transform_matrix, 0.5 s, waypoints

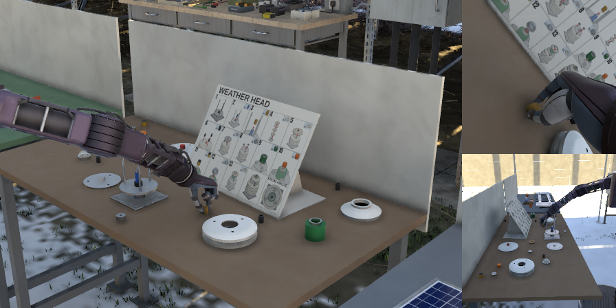R 645 -128 19, 13 -10 -99, 94 34 9, 5, tips 13 26 105, 13 49 106, 5 37 62, -8 34 55, -18 33 50. Base. Camera 26 -1585 791, 40 84 -36, 90 -44 -1
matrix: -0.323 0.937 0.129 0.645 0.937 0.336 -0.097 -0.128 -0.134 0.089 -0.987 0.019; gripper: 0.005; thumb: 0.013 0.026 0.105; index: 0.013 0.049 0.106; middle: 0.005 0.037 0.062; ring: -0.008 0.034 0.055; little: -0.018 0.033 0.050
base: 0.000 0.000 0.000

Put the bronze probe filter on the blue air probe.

matrix: -0.326 0.937 0.126 0.645 0.935 0.339 -0.105 -0.128 -0.141 0.083 -0.987 0.043; gripper: 0.000; thumb: 0.013 0.037 0.102; index: 0.014 0.041 0.103; middle: 0.005 0.037 0.057; ring: -0.008 0.034 0.052; little: -0.017 0.033 0.047
